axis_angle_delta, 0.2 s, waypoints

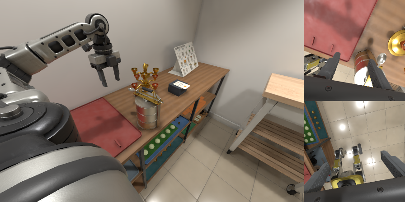R 370 -163 1253, 0 0 -100, 0 -100 0, 110. L 289 508 1080, 0 1 -100, 98 18 0, 60. Base. Head 45 38. Camera 101 61 1314, 56 56 -62, 71 -71 0

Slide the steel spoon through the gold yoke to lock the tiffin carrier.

done
